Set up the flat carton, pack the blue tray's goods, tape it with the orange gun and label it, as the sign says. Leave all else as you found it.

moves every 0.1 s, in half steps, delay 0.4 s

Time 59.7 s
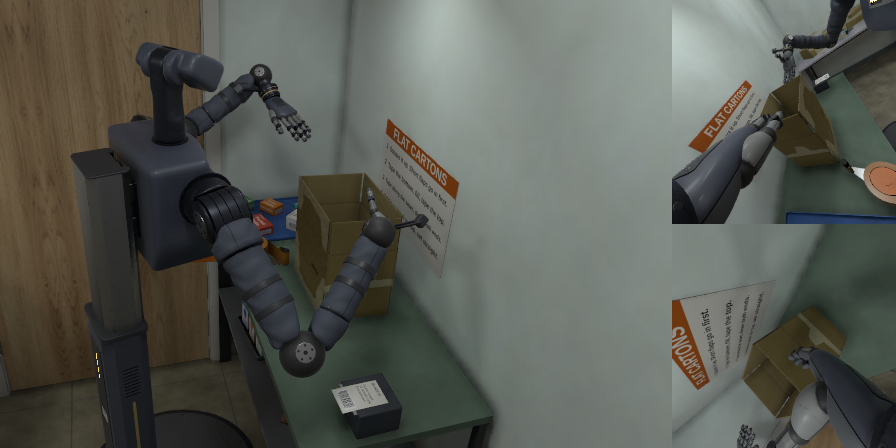C530 R540692599483485597526595519096t515475616i521618617m504618618r487619614l472615594e500719494 L473696714514598484436521574029t555396574i527357597m505347603r483355597l460379588e396694708

L504500497 B500500497
R499498504 L506500497500502500500 B500500494
R499500506500498502500 L509500496 B500500492
R500500508 L511500496500502500500 B500500490
R498500513500498500500 L511498494 B500500488
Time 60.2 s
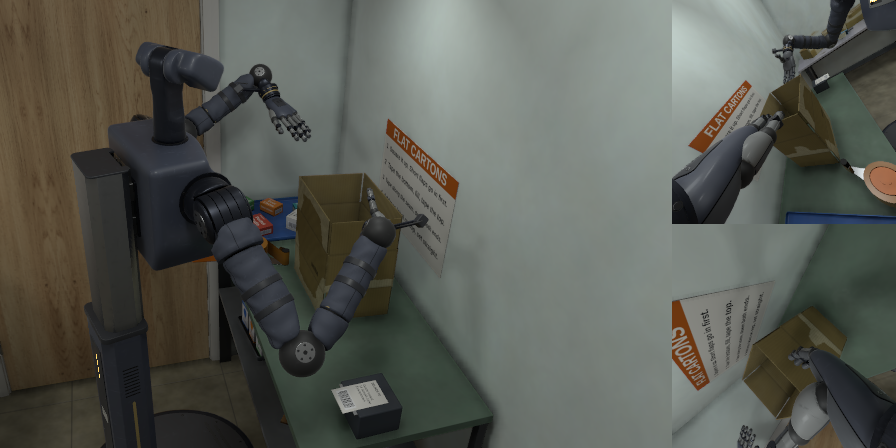C530 R540692599483486597526595518096t515475616i521618617m504618618r487619614l472615594e500719494 L473696714514598484436521574029t555396574i527357597m505347603r483355597l461379588e396694708

R497500517500496498500 L509498494500502500500 B500500486
R498500521500494500500 L507500495 B500500484
R496500523500494500500 L507500497500502500500 B500500483
R495500527500494500500 L507500497 B500500481
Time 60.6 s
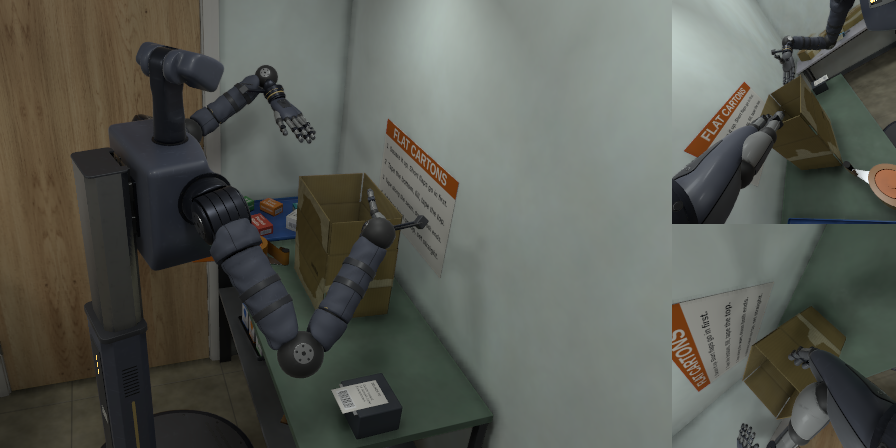C530 R540692598484485598525595518096t515475616i521618617m504618618r487619614l472615594e499720493 L478696712513598483438521576029t555396574i527357597m505347603r483355597l461379588e400694708

R496500529500494500500 L507500497500502500500 B500500480
R496500533500494500500 L505500495 B500500479
R495500536500492500500 L505500495 B500500478
R493498538500492500500 B500500477
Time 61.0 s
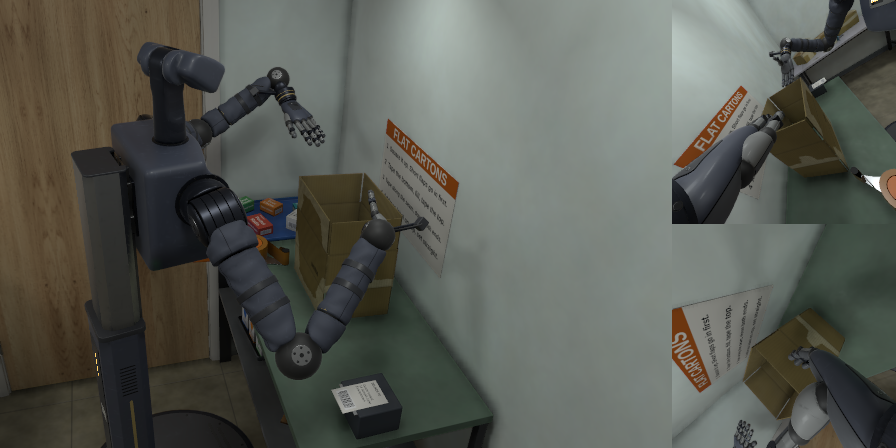C530 R540692596485486598526595518096t515475616i521618617m504618618r487619614l472615594e498720492 L486696707512598483443521579029t555396574i527357597m505347603r483355597l461379588e409693708

R493500538500492500500 L504500497500502500500 B500500476
R494500540500492500500 L504498497 B500500476
R494500542500490500500 B500500476
R494500544500490500500 B500500476
